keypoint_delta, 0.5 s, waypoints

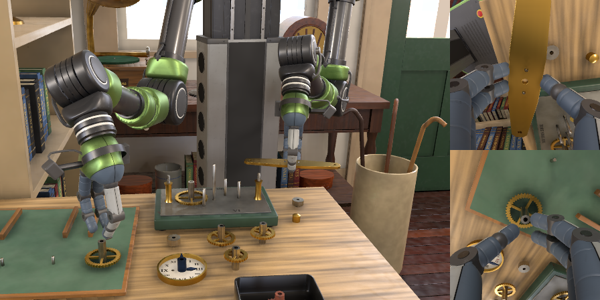R -189 365 688, -4 100 4, -64 -6 77, 12, tips 0 -15 145, 12 15 146, -12 14 147. L 153 353 979, 1 100 3, -14 3 -99, 32, tips 0 25 145, 12 -24 146, -12 -24 146. Base. Camera 441, 1 32 95, 100 -2 0

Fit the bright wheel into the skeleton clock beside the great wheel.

R499526497496500505502500498t500499500i500500500m500501500 L500499500502500514498501485t500481493i500516495m500515496 B500500500
